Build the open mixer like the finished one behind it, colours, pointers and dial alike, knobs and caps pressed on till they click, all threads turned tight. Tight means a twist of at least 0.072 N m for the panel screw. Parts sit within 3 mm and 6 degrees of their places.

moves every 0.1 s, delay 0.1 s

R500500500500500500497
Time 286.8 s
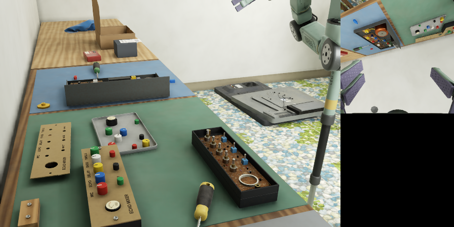C523 R557535567416554492500484401120e639565630

R494507494501500499500
R484517484502499498493
R476525476503499498500
R473529473504499498497e475491497
R472531471504498498500e474489495
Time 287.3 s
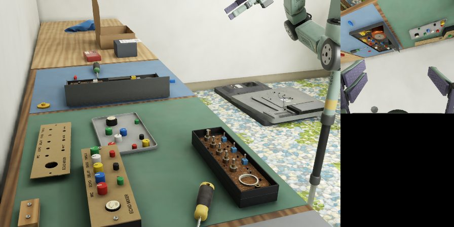C523 R548545558418557493500488401110e630562629

R472530471504498498496
R471531470504498498500
R471531471504498497495
R472530471504498497500
R471530471504498498497e465488486
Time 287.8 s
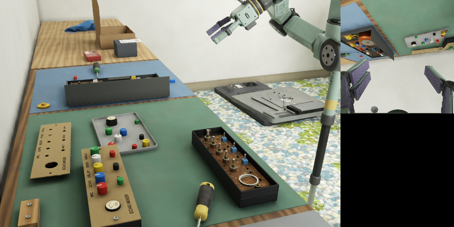C523 R533561543422562495504496400102e612557624

R474528474503498498500e468491485
R478524477503499498500
R486515485502499499500
R494506494
hold
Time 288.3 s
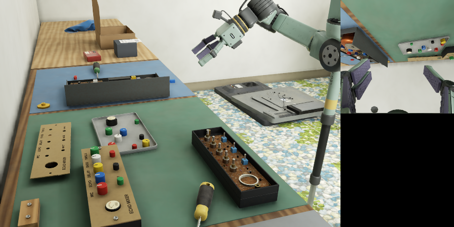C523 R523572533424564496506500400100e600554618

hold
hold
B503500500
R500500500 B511501500
B522502500
B533502500
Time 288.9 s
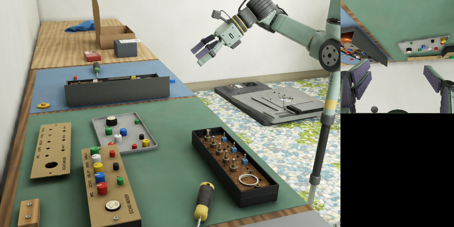C523 R521571532423564496506500400100e596554617

B542503500
B551504499
B558504499
B563504499
B566505500
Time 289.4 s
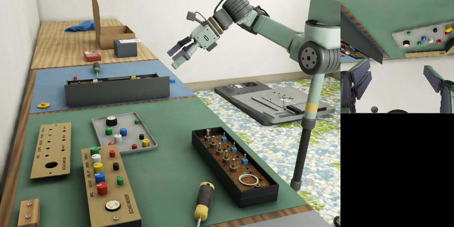C523 R496572523423564496506500400100e570554607

B567505500
B567505500
B566505499
B561505499
B555504499
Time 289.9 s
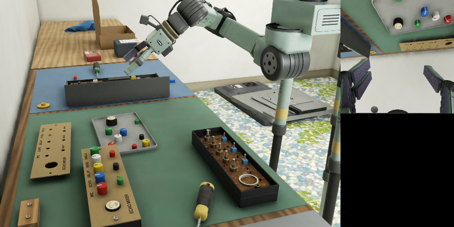C523 R463572509424564496505500400100e537554593

B547503500
B539503500
B529502500
B518501500
B508501500
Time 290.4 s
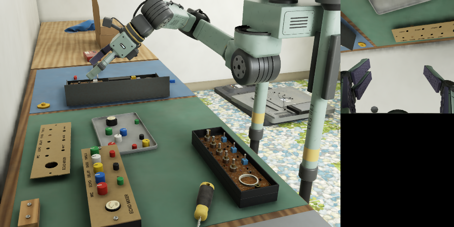C523 R443572501424564496505500400100e519554586

hold
hold
hold
hold
hold
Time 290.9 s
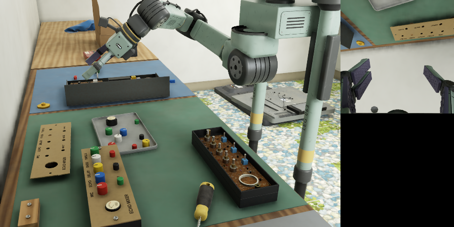C523 R442572501423564496505500400100e519554586

hold
R504510503500501492490
R507520506500501483480
R509525507500501478500
R510527508500502477473
R511527508500502477500
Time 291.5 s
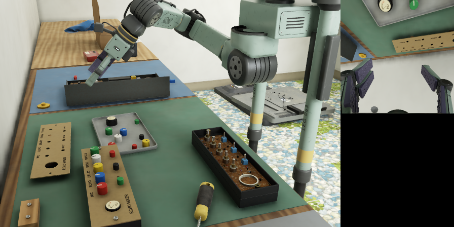C523 R445580503441581497504499400085e516554585

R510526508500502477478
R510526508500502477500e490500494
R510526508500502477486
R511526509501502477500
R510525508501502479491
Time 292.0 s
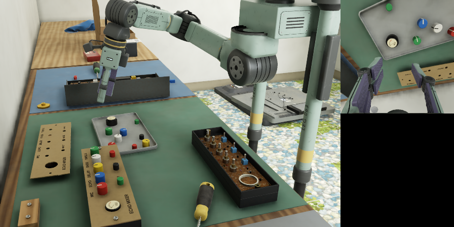C523 R451594508480598498499498400052e511556582

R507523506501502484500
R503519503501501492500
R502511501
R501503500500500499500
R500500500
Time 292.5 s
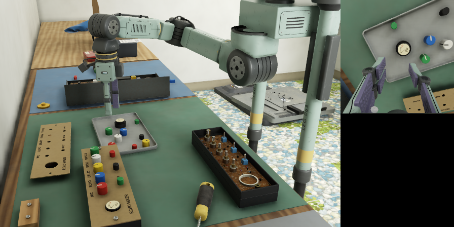C523 R453604510500600500497500400046e508560580

hold
R501500499
R508500496e502497501
R515500492e504495502
R520500490
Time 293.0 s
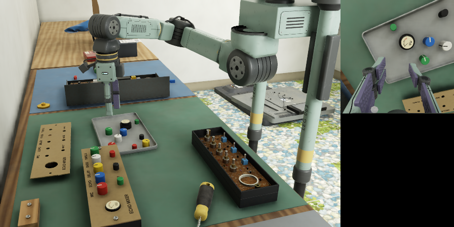C523 R455604509500600500497500400046e508559580

R522500489
R520500490500499500500
R515500492
R508500496
hold
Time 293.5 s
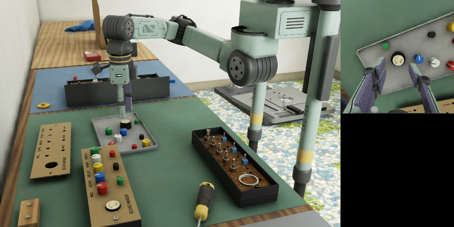C523 R465604504500600500498500400046e510559581

hold
hold
R500506500
R500513500
R500515500
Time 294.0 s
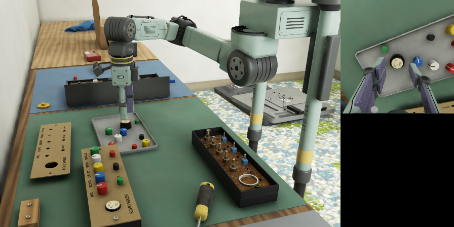C523 R465607504500600500498500400046e509561581

R500514500500501500500
R500512500e501502501
R500510499
R500506500
R500502500
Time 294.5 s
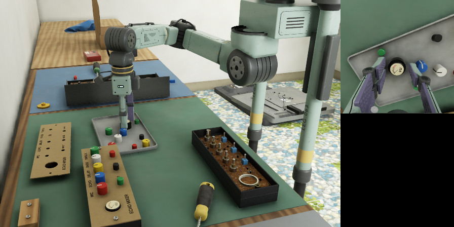C523 R465612504500600500497500400046e510563582

hold
R500500500500500500460
R500500500500500500460
R500500500500500500460
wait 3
R500500500500500500460
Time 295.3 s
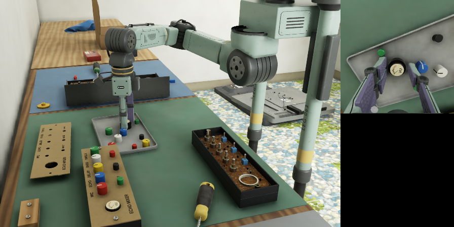C523 R465612504500600500497500400035e510563582

R500500500500500500465
hold
hold
hold
hold
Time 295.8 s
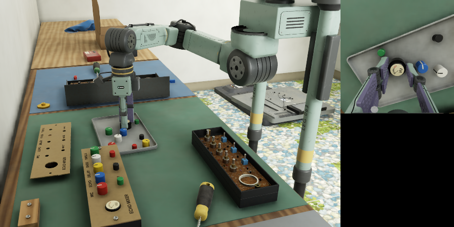C523 R465612504500600500497500400034e510563582

R500488500
R501476498500498500500
R510472489500492500500
R520475479500485500500e494475491
R529482468500478500500e492469488
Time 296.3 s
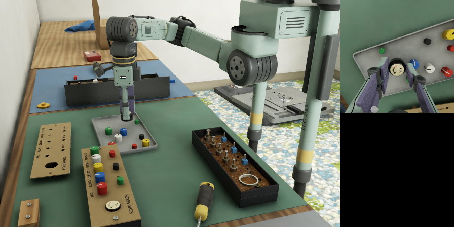C523 R470602499500600500508500400034e508556580

R535489461500474500500e484479483
R538493458500471499500e476491479
R538493458500471499500e471495473
R538492458499471499500e470494468
R539492458499471499500e469494463
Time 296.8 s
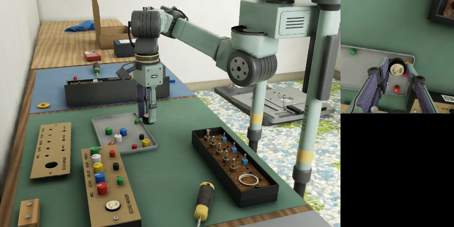C523 R489597478499600500556501417034e496548567

R539493458500470499500e468492457
R538493458500471500500e469491452
R538494458499471500500e472491447
R538495458499471499500e475492443
R538496457500471499500e478492437
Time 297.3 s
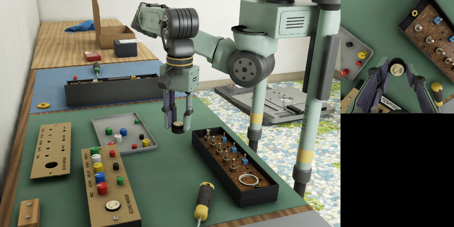C523 R510593455499600500591501459034e480543540

R538498457500471499500e479501433
R538500458499471499500
R539500457499470499500
R538500459499471500500e499499433
R538501459499471500500e505498434
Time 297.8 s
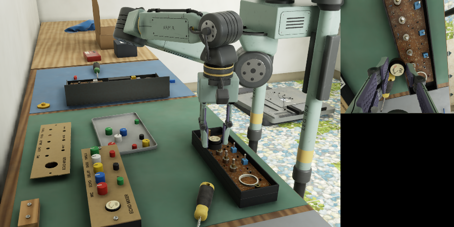C523 R530593433500600501599500512034e474543502

R534507462499474500500e508501441
R528514468500478500500e508507451
R516520481499488499500e504510474
R506521493499496499500
R500513499
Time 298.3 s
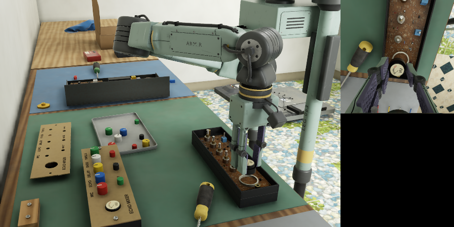C523 R543600420500600500591500543034e477546481

hold
hold
R499500500500500500500
R499499500
R500493500
R501488501
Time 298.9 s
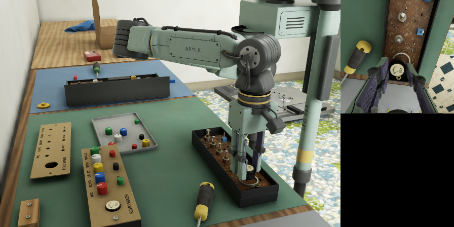C523 R542600420500600500590500543034e477546481

R503492503500499500500
R505500506
R504507504500499500500
R502511502
hold
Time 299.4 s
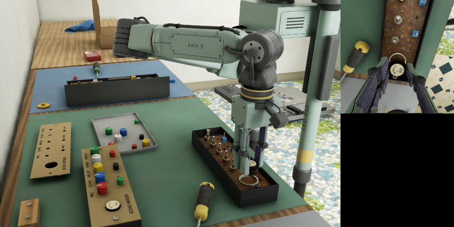C523 R544601421500600500590500544034e477547481

R500503500
hold
hold
R500503500e501497500
R500507500
R500508500
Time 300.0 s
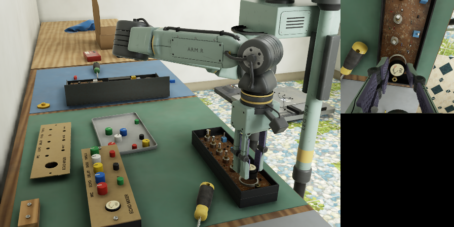C523 R544603421500600500590500544034e476547481

R500506500
R500504500
R500504500
hold
hold
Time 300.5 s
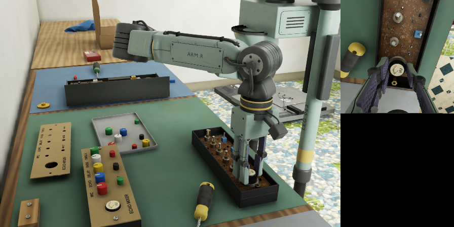C523 R544605421500600500590500544034e476548481

R500500500
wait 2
R500503500
R500506500
R500508500
R500511500
R500513500
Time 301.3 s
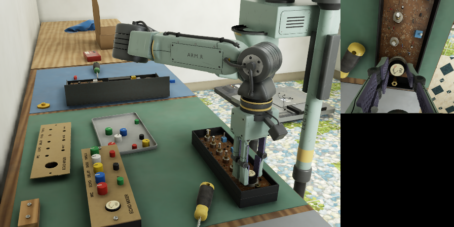C523 R544606421500600499590500544034e476549481

R500515500
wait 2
R500509500
R500503500e501498500
R500501500
R500499500
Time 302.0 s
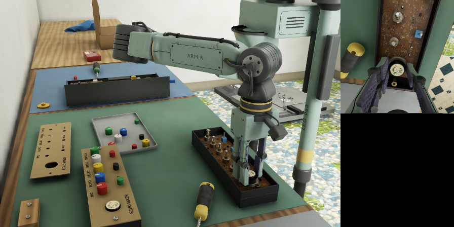C523 R544606421500600500590500544034e476548481

hold
hold
R500500500
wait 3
R500500500500500500510
R500500500500500500509
hold
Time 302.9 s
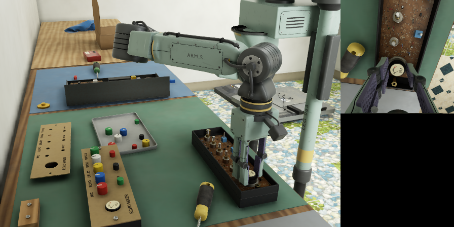C523 R544606421500600500590500544040e476548481

hold
R500496500
R500485500
R497476501500503500500
R487473504500509500500e500486516
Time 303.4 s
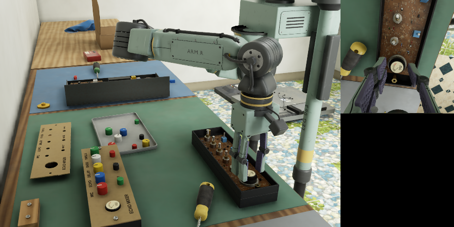C523 R544600421500600500591500542043e476546482

R475478509501518500508e497486529
R462488515501529500500e494491542
R454497518500536500513e494496550
R450500519500539500500e497497552
R450500519500539500506e501496550
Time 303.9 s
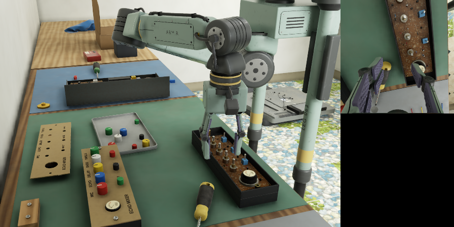C523 R524594429501600500599499490056e474542504

R450500518500539501500e504495545
R451501518501538501508e506494541
R451501519501538500500e508495538
R450500519500539500509e509495536
R451500518500538501500e509495530
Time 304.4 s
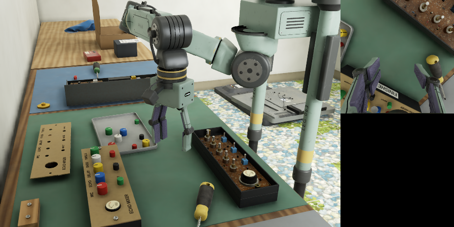C523 R497594439501600500567499426071e477540527

R450500518501538501509e509495526
R449500519501539501500e510494522
R450500519500539501508e506501518
R452500518500538501500e505501515
R451500518500538500508e505498511
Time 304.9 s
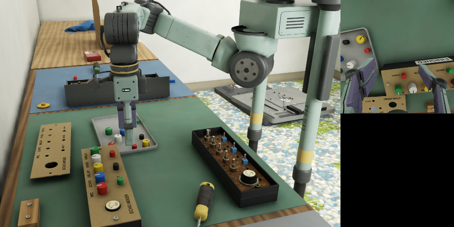C523 R470594449501600500501500400085e481539539

R451500518500537500500e505496507
R449500519500539501508e501504505
R451500518501538501500e496512502
R452501518500538501507e496509499
R450504518500539501500e497503496
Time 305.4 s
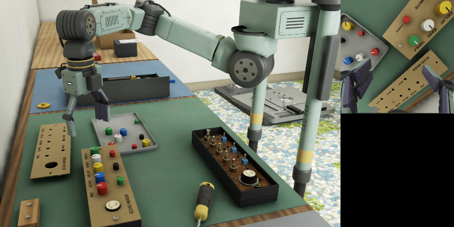C523 R443594459501600500434500425099e481542541

R452508517500537501500e496502493
R455514516501535501500e495505492
R461519514501530501500e494509492
R475519508500519501500e495508494
R487515504500510501500
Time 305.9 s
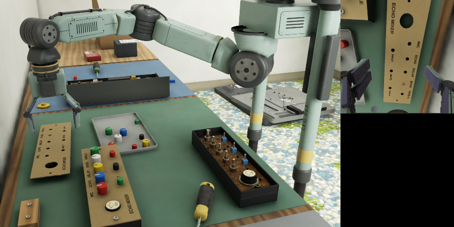C523 R421602468501600500404501473101e478545537

R496508501
hold
hold
hold
hold
R500507499
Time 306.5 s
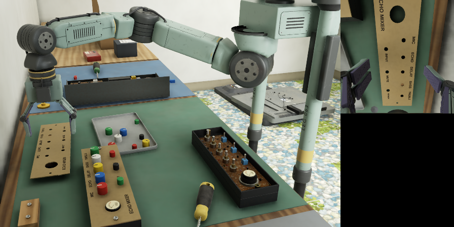C523 R420604468500600500403500476101e478546537

R500515499
R500519499
R500518500
R500515500
R500512500e500502501
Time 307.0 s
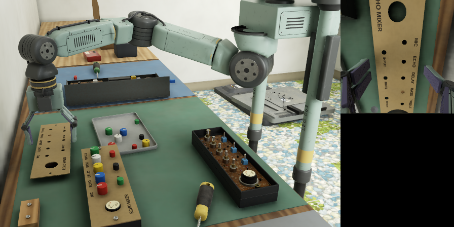C523 R420612468500600500403500476101e477551538

R500506500
hold
hold
R500500500500500500479
hold
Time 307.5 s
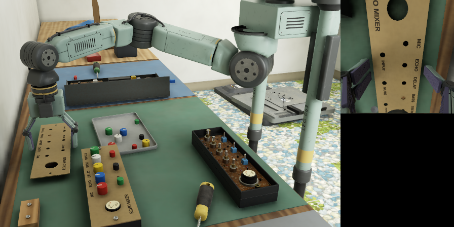C523 R420614468500600500403500476099e477550538

hold
hold
hold
hold
hold
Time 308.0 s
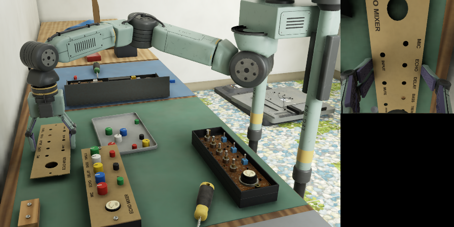C523 R420614468500600500403500476089e477550538

hold
hold
hold
R500488500
R500476500
R501468500
